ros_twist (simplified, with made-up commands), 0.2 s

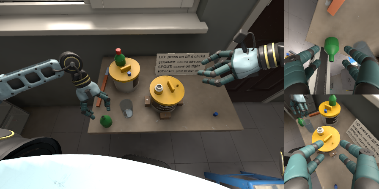R 448 -133 260, 18 68 -71, 97 -26 0, 35, tips 19 -25 131, 19 26 131, -19 26 131, -19 -26 131. L 303 243 81, -33 -33 -88, 71 -70 0, 53, tips 19 35 131, 19 -34 131, -19 -34 131, -19 34 131. Base. Camera 120 15 580, 51 11 -85, 21 -98 0

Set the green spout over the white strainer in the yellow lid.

right_twist: {linear: {x: 0.000, y: 0.000, z: 0.000}, angular: {x: 0.00, y: 0.00, z: 0.00}}
right_gripper: {position: 0.035}
right_thumb: {thumb_x: 0.000, thumb_y: 0.000, thumb_z: 0.000}
right_index: {index_x: 0.000, index_y: 0.000, index_z: 0.000}
right_middle: {middle_x: 0.000, middle_y: 0.000, middle_z: 0.000}
right_ring: {ring_x: 0.000, ring_y: 0.000, ring_z: 0.000}
left_twist: {linear: {x: -0.033, y: -0.030, z: -0.085}, angular: {x: 0.00, y: 0.00, z: 0.00}}
left_gripper: {position: 0.053}
left_thumb: {thumb_x: 0.000, thumb_y: 0.000, thumb_z: 0.000}
left_index: {index_x: 0.000, index_y: 0.000, index_z: 0.000}
left_middle: {middle_x: 0.000, middle_y: 0.000, middle_z: 0.000}
left_ring: {ring_x: 0.000, ring_y: 0.000, ring_z: 0.000}
cmd_vel: {linear: {x: 0.000, y: 0.000}, angular: {z: 0.00}}
